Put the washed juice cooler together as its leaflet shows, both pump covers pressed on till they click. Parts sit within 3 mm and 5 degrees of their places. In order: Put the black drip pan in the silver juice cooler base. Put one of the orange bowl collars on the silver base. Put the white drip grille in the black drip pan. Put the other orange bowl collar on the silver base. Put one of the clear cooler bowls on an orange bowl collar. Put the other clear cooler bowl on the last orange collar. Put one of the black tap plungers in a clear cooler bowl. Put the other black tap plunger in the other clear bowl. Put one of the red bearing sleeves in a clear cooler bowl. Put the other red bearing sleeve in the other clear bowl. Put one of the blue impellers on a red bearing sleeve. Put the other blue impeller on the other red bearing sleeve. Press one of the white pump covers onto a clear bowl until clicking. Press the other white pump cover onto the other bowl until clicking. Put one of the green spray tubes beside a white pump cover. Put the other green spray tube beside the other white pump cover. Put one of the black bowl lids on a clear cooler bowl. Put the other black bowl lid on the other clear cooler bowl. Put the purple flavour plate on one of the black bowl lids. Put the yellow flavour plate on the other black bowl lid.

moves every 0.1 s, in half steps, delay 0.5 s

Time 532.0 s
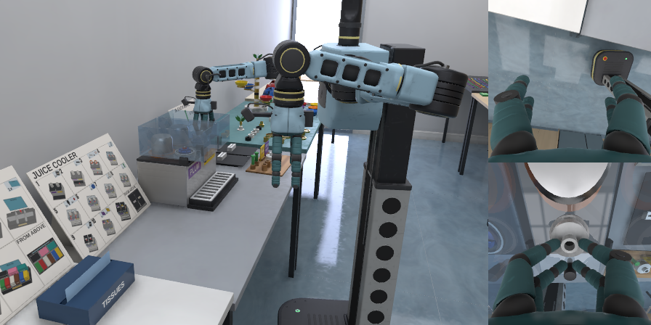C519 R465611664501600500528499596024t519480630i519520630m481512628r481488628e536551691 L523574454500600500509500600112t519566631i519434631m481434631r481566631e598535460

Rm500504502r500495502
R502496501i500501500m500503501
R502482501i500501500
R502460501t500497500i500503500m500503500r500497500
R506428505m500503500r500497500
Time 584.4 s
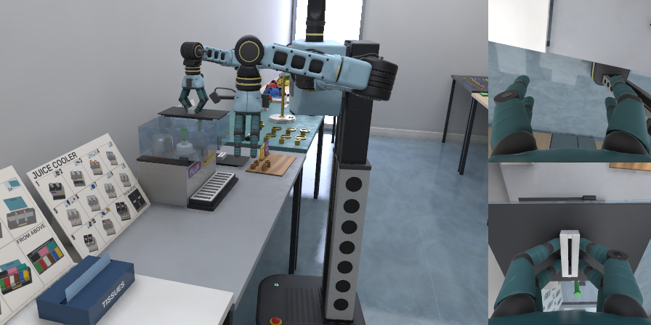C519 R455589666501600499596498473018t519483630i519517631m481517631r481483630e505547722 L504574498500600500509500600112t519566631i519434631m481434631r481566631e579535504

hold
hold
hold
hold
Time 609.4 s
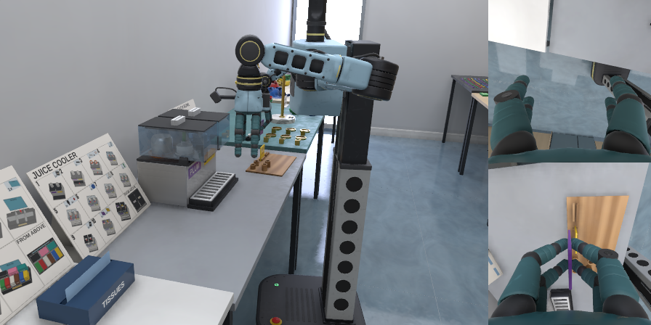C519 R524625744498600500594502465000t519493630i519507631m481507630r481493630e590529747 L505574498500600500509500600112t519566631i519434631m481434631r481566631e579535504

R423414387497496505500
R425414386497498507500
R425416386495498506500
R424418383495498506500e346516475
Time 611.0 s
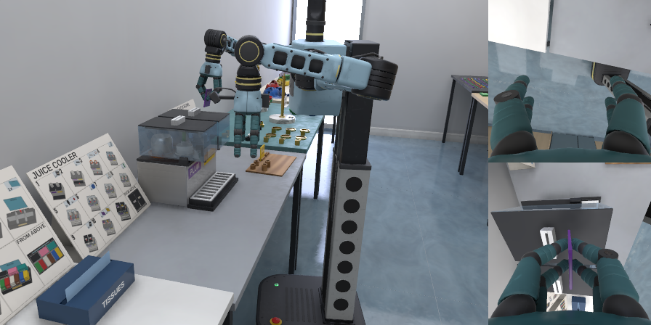C519 R467577663486599495594512469000t519493630i519507631m481507630r481493630e512541730 L504574498500600500509500600112t519566631i519434631m481434631r481566631e579535504

R473518454
R489520482
R497514497
hold
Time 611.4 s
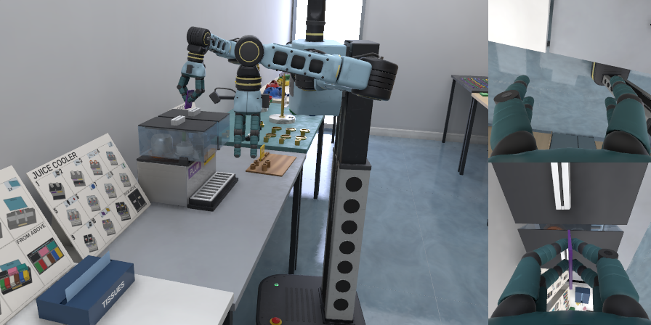C519 R453574643483598494594514470000t519493630i519507631m481507630r481493630e498538708 L504574498500600500509500600112t519566631i519434631m481434631r481566631e579535504

hold
R502500501499500502500
hold
R503500503
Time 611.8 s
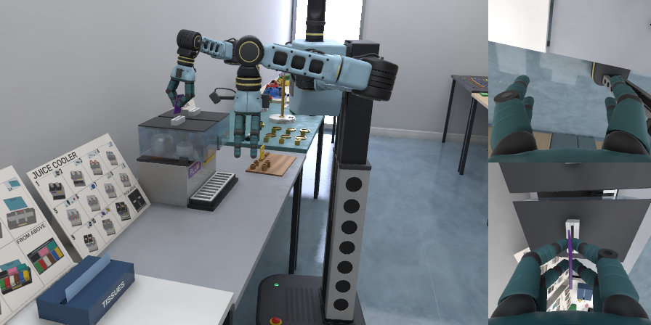C519 R445577630481598492594516471000t519493630i519507631m481507630r481493630e495538698 L504574498500600500509500600112t519566631i519434631m481434631r481566631e579535504

R507502503498500499500t500518491
R509506504497498497500
R508508502
R505508503
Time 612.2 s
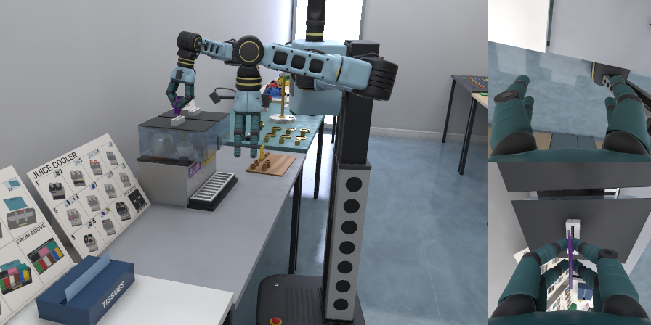C519 R445578629480598492594517471000t519493630i519507631m481507630r481493630e495539698 L504574498500600500509500600112t519566631i519434631m481434631r481566631e579535504

R504506502
R505504503
hold
R505502503
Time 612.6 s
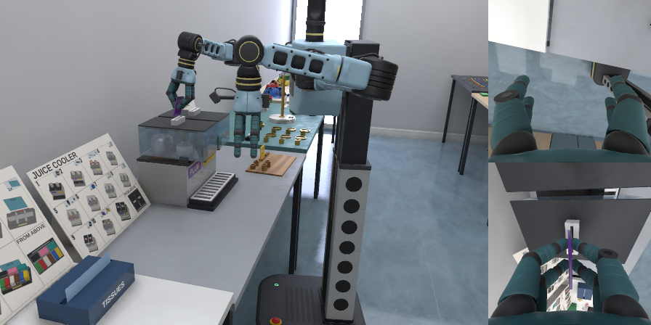C519 R445578630480598491594516471000t519493630i519507631m481507630r481493630e496539699 L504574498500600500509500600112t519566631i519434631m481434631r481566631e579535504

R502504505498500495500
R499504506497500488500
R496504509495498482500
R494504508493498481500
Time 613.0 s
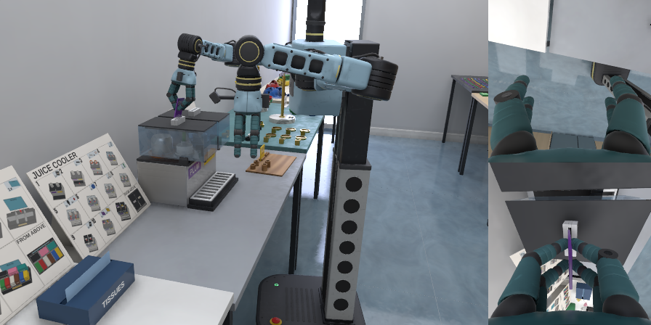C519 R446579630481598491595515471000t519493630i519507631m481507630r481493630e496540699 L504574498500600500509500600112t519566631i519434631m481434631r481566631e579535504

R496506505497498483500
R495508502505500485500
R496510498511500485500
R497510497512500488500
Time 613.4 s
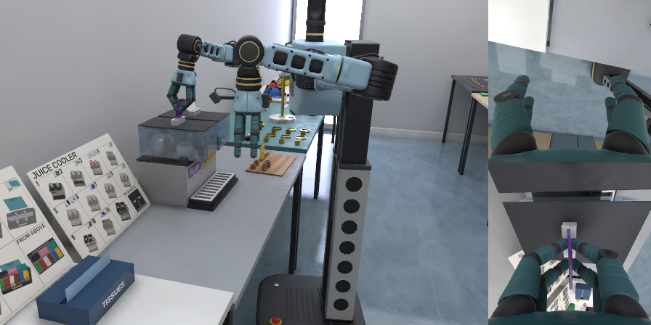C519 R446580630484598490595512471000t519493630i519507631m481507630r481493630e496541699 L504574498500600500509500600112t519566631i519434631m481434631r481566631e579535504

R499510497512500492500
R499510497511500496500
R502512496510500498500
R502512496
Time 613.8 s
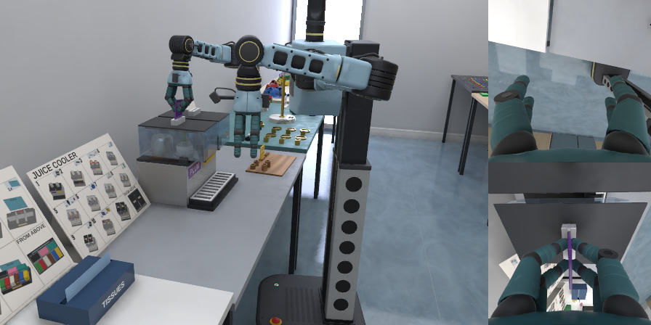C519 R445581631495599488596501472000t519493630i519507631m481507630r481493630e495541696 L504574498500600500509500600112t519566631i519434631m481434631r481566631e579535504

R501510498504500500500
hold
hold
hold
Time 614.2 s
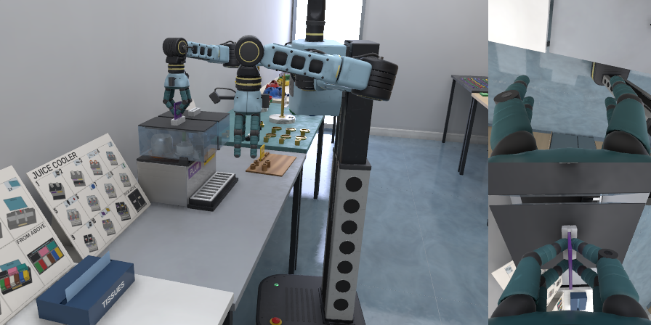C519 R444583630502600496596497472000t519493630i519507631m481507630r481493630e494540689 L504574498500600500509500600112t519566631i519434631m481434631r481566631e579535504

Rt500513494i500478488m500479488r500520489
Rt500504498i500493497m500493497r500506497
Rt500499500i500501500m500501500r500499500
Rt500497500i500503500m500503500r500497500
